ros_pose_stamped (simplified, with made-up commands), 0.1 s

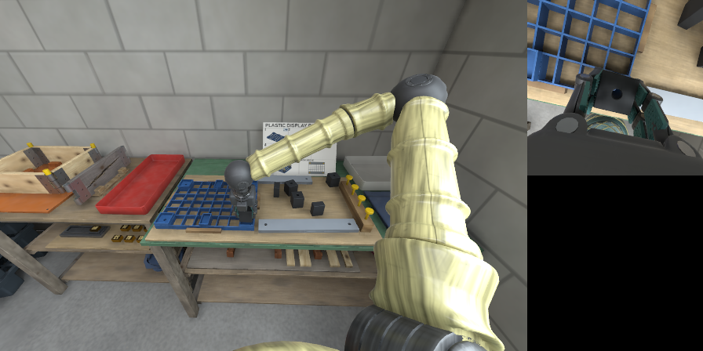R 613 -259 99, 27 -17 -95, -55 -84 -1, 49. Base. Head -31 35. Camera 126 -46 629, 70 -42 -57, -52 -86 0
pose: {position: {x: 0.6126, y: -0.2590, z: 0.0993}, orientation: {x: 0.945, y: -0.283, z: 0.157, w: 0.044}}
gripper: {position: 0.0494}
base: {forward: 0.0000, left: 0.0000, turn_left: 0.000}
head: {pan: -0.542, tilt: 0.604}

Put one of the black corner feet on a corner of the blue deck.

pose: {position: {x: 0.6127, y: -0.2596, z: 0.0972}, orientation: {x: 0.946, y: -0.282, z: 0.156, w: 0.043}}
gripper: {position: 0.0409}
base: {forward: 0.0002, left: 0.0000, turn_left: 0.000}
head: {pan: -0.540, tilt: 0.605}
